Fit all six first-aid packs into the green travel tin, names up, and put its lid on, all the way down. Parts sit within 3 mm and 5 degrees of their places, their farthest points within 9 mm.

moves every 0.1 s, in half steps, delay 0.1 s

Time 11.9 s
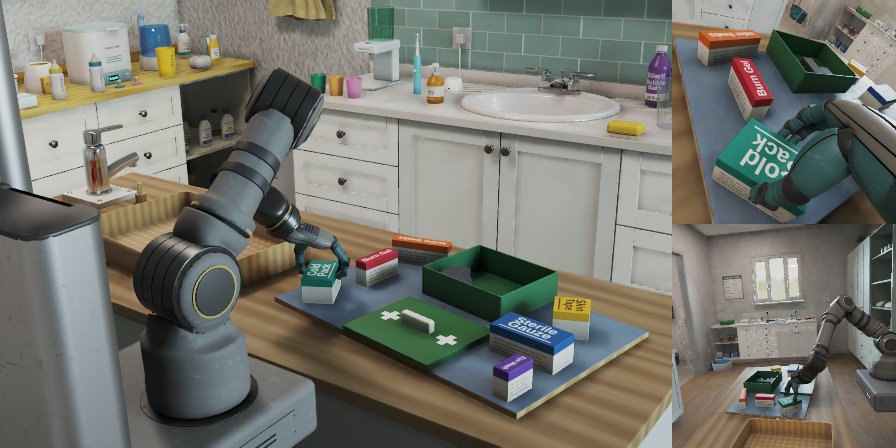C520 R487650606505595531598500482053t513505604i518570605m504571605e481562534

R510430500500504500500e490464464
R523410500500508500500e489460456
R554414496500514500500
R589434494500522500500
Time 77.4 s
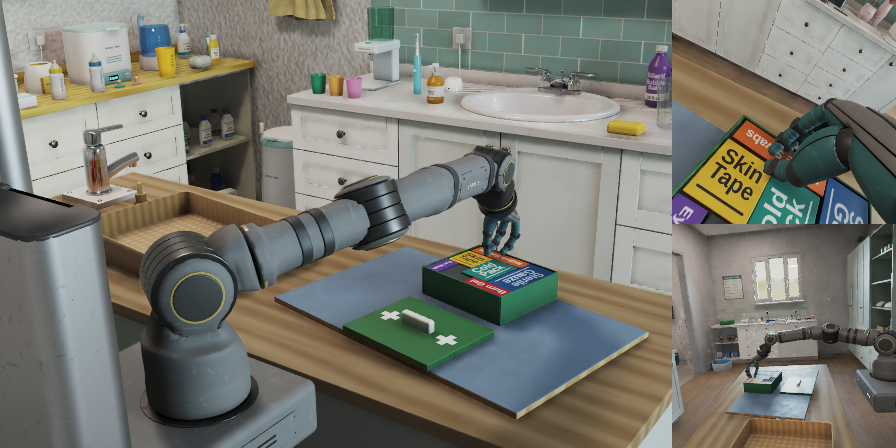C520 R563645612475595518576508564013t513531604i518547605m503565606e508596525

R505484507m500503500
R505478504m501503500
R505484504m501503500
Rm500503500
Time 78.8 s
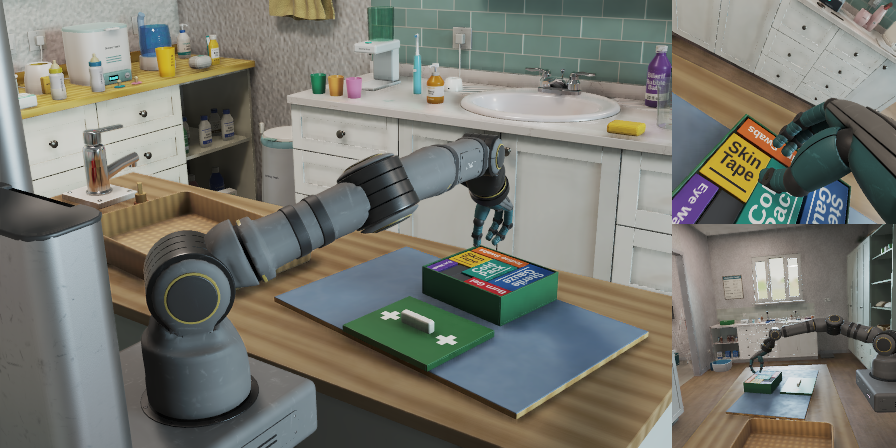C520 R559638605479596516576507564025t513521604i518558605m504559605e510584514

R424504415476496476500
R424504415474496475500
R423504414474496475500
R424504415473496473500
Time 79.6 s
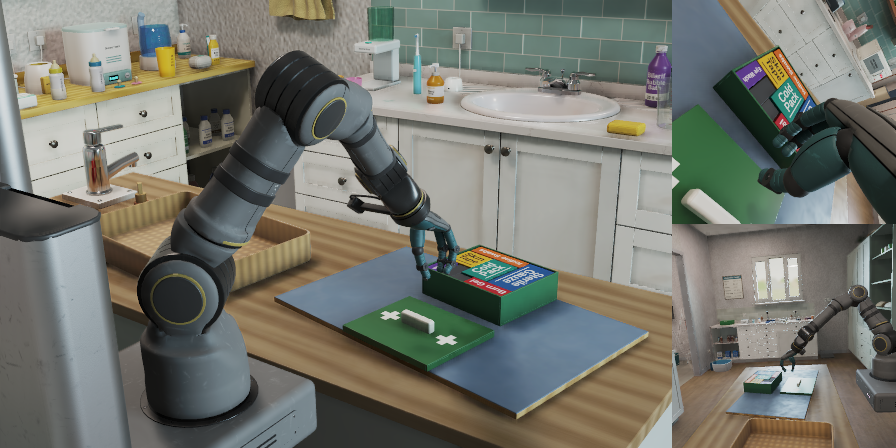C520 R532638572510599487576501565025t513521604i518558605m504559605e487550499

R475560477487498487500
R491550493493498492500
R499530502
hold
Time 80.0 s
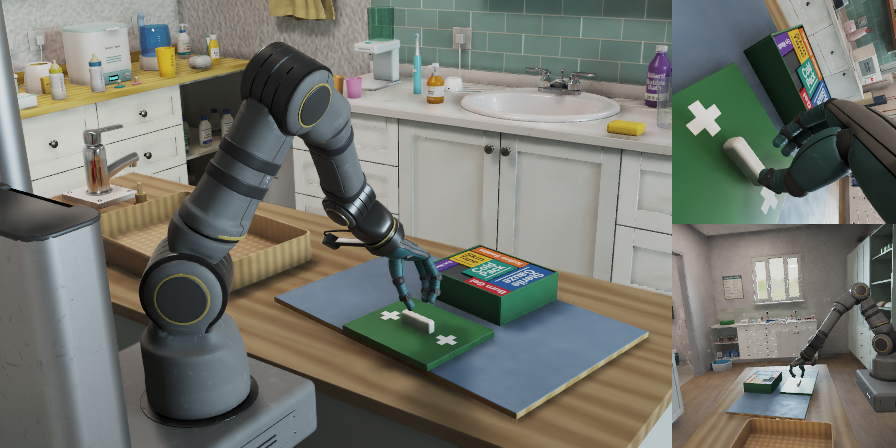C520 R527648565519596479575500566025t513521604i518558605m504559605e485549502

hold
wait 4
R502502501
hold
hold
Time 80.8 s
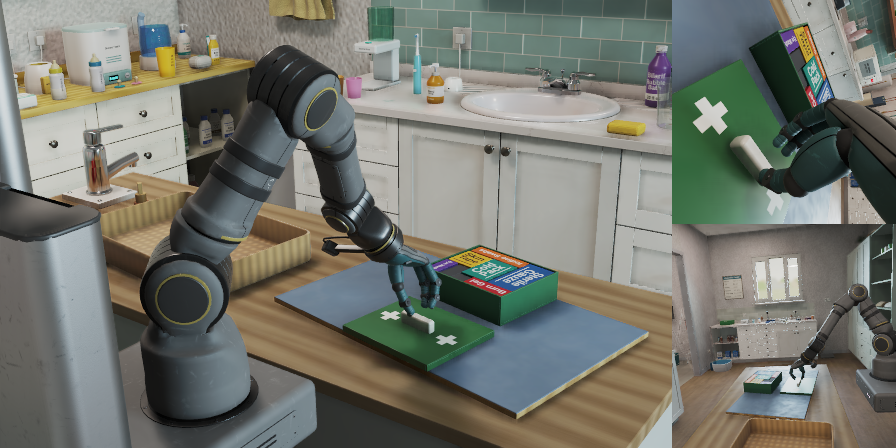C520 R527649565520596478574500567025t513521604i518558605m504559605e486550503

hold
R500514503497502500500
R500526503
R500534503
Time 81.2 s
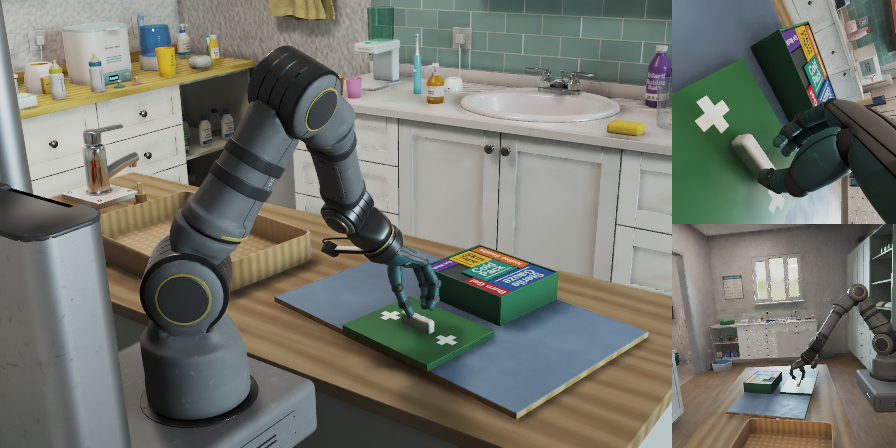C520 R526650565520595478575500566025t513521604i518558605m504559605e486550503

R502532501
R502522501
hold
hold
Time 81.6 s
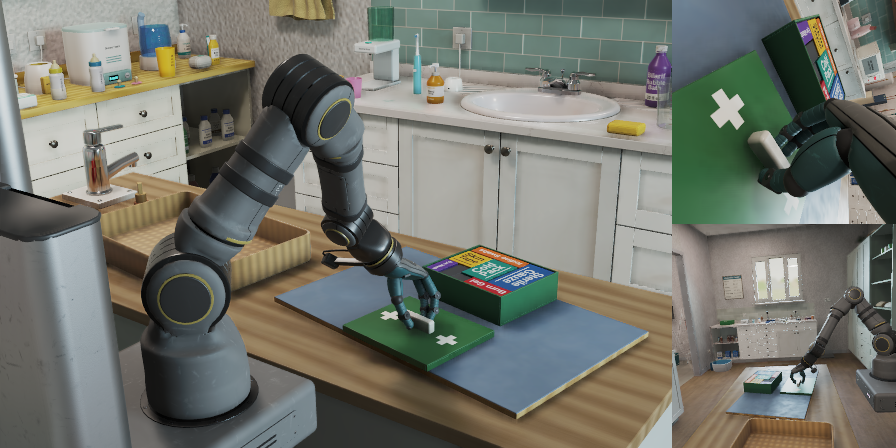C520 R526655565520595477575500566025t513521604i518558605m504559605e490553505

hold
Rt500506500i500496500m500495500
hold
Rm500495500
Rt500505500i500496500m500494500
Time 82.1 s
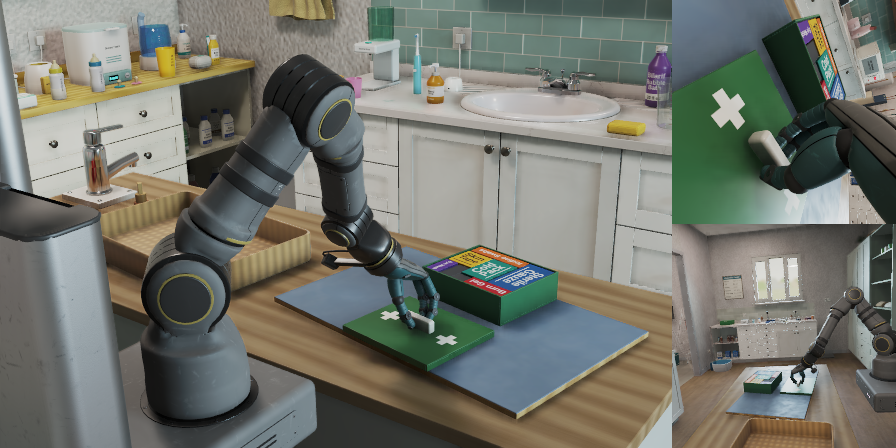C520 R526655565520595477575500566017t513525605i518555605m504555605e490553505

Rt500504500i500496500m500495500
Rt500502500i500496500m500494500
Rt500499499i500496500m500500499
Rt500504499i500499500m500498499
Rt501509497i500498499m500497498
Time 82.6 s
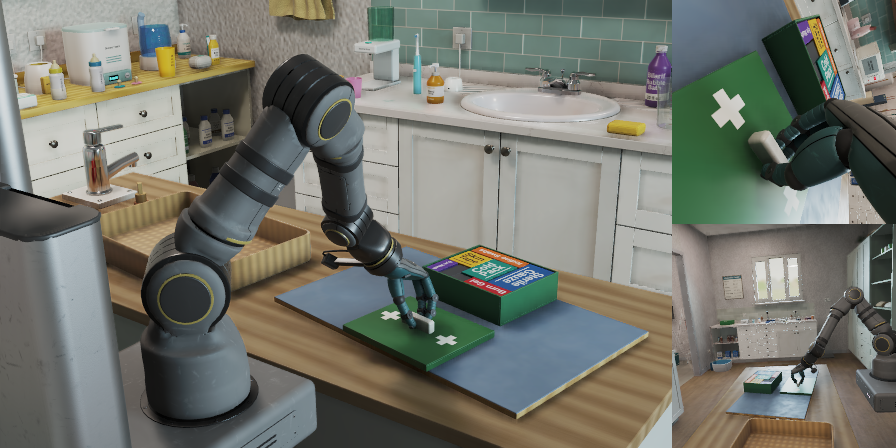C520 R526655565520595477575500566013t513525605i518551605m504551606e490553505

Rt501510498
R502494504i499497499
R503476502t500508498
R505448504e453466478
R508420506
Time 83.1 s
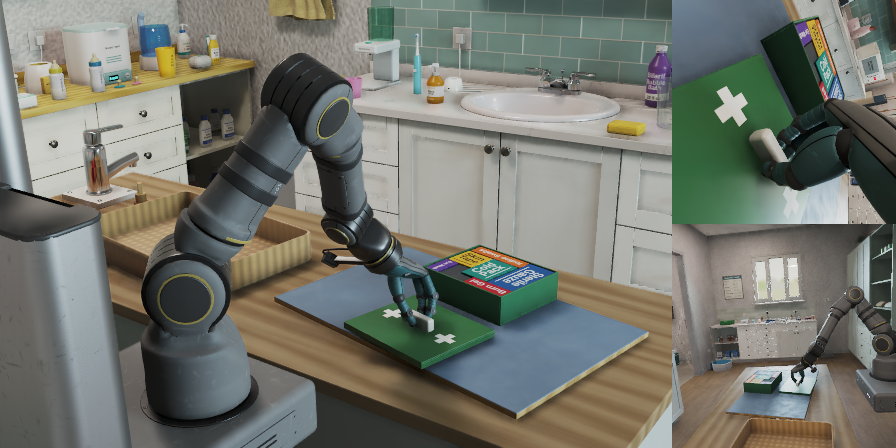C520 R526654565520595477575500566011t513528605i517552605m503551606e489552504

R524410524
R550422550500502500500
R574446574
R587472587
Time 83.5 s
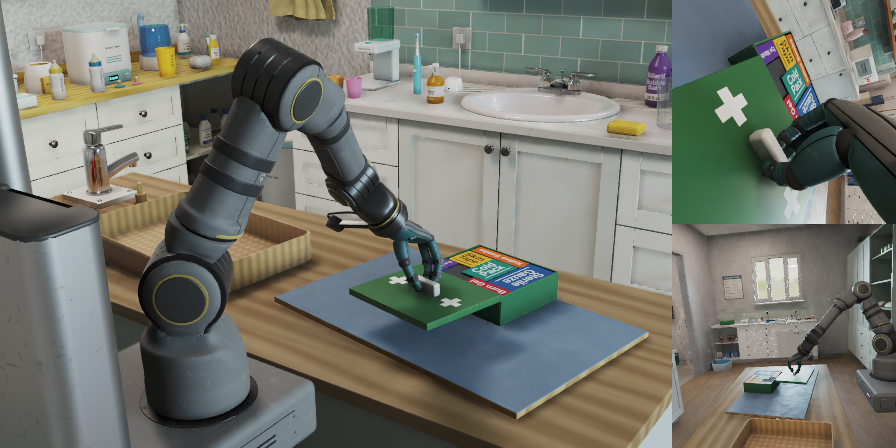C520 R530638569520595477575500566011t513528604i517552605m503551606e483548502

R592488590500502500500e569560539
R593500589e564568548
R593508586501504498500e555574556
R588516585e543576562
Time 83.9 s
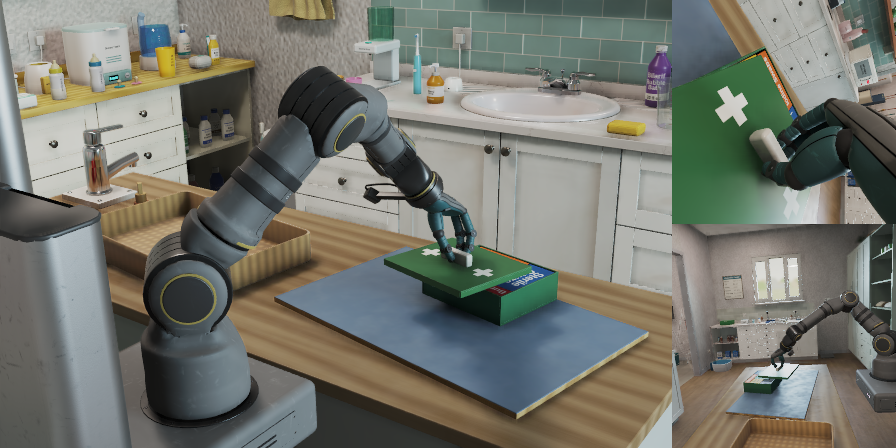C520 R546634584518595476576501565011t513528604i517552605m503551606e496559510

R574524571
R553530549t499506498i500495498
R532528528500500497500
hold
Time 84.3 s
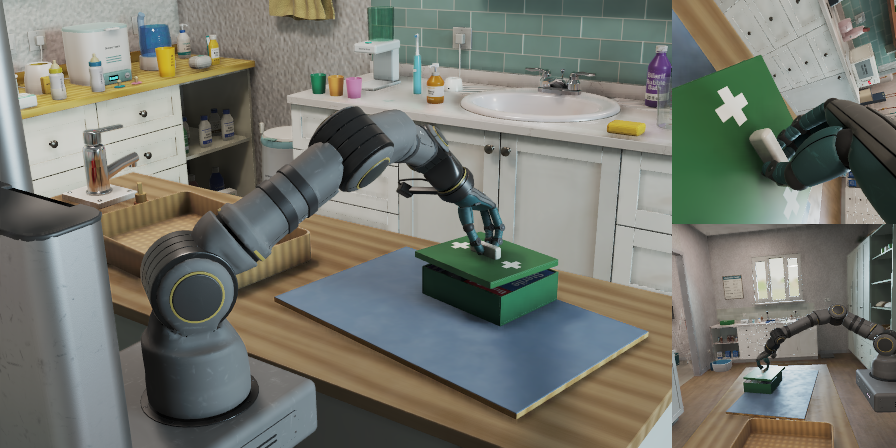C520 R559638597518595476577501564011t513528604i517552605m503551606e502574521

hold
hold
hold
R503506505500498500500
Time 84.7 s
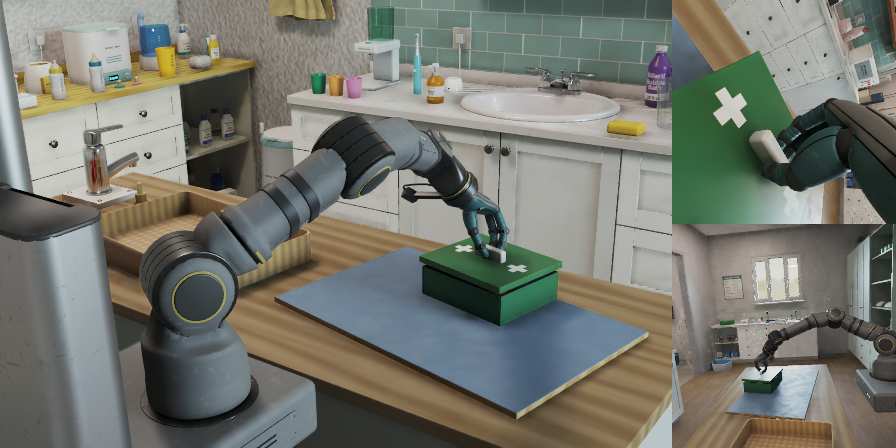C520 R560640598519595476577501564011t513527604i517551605m503551606e503576523

R505508504497494500500
R505512504
R505514504
R502516504
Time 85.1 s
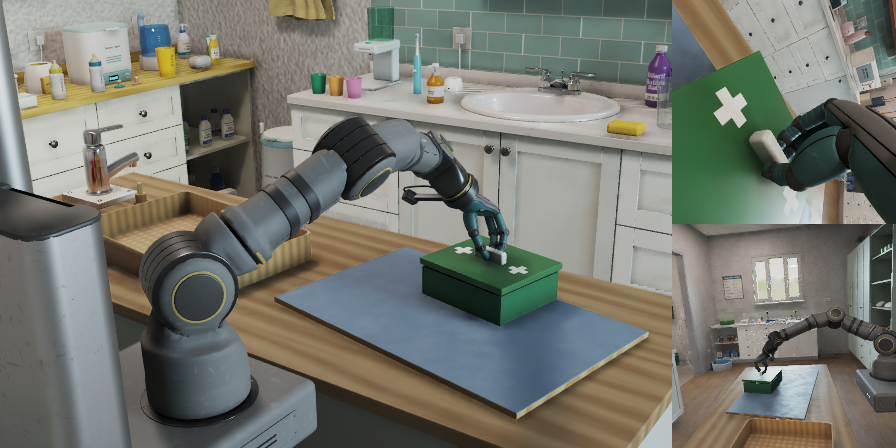C520 R561641598520595476575501566011t513527604i517551605m503551606e503576523

R502514504
R502510504
hold
R503506502
